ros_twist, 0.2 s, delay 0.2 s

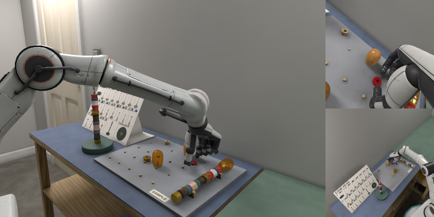R 772 -91 24, -5 9 -99, 92 39 -1, 22, tips 24 36 154, 24 97 156, 9 62 106, -14 57 94, -30 55 84. Base. Camera 220 -689 429, 54 80 -24, 83 -56 0

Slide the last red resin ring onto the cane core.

twist: {linear: {x: 0.002, y: 0.000, z: -0.010}, angular: {x: 0.00, y: 0.00, z: 0.00}}
gripper: {position: 0.022}
thumb: {thumb_x: 0.000, thumb_y: 0.007, thumb_z: 0.000}
index: {index_x: 0.000, index_y: -0.007, index_z: 0.000}
middle: {middle_x: 0.000, middle_y: 0.000, middle_z: 0.000}
ring: {ring_x: 0.000, ring_y: 0.000, ring_z: 0.000}
little: {little_x: 0.000, little_y: 0.000, little_z: 0.000}
cmd_vel: {linear: {x: 0.000, y: 0.000}, angular: {z: 0.00}}
